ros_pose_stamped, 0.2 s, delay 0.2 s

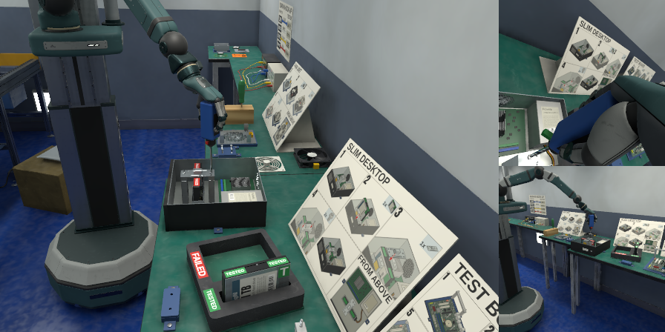R 662 431 256, 7 0 -100, 79 61 6, 36, tips 16 21 124, 21 71 125, 4 73 125. Base. Camera 1652 250 661, -85 25 -47, 27 96 2
pose: {position: {x: 0.6616, y: 0.4308, z: 0.2560}, orientation: {x: 0.441, y: 0.897, z: 0.016, w: 0.032}}
gripper: {position: 0.0361}
thumb: {thumb_x: 0.0159, thumb_y: 0.0209, thumb_z: 0.1241}
index: {index_x: 0.0210, index_y: 0.0711, index_z: 0.1250}
middle: {middle_x: 0.0040, middle_y: 0.0730, middle_z: 0.1254}
base: {forward: 0.0000, left: 0.0000, turn_left: 0.000}

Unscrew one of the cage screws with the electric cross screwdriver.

pose: {position: {x: 0.6612, y: 0.4303, z: 0.2433}, orientation: {x: 0.441, y: 0.897, z: 0.016, w: 0.033}}
gripper: {position: 0.0215}
thumb: {thumb_x: 0.0177, thumb_y: 0.0609, thumb_z: 0.1081}
index: {index_x: 0.0204, index_y: 0.0512, index_z: 0.1195}
middle: {middle_x: 0.0049, middle_y: 0.0538, middle_z: 0.1187}
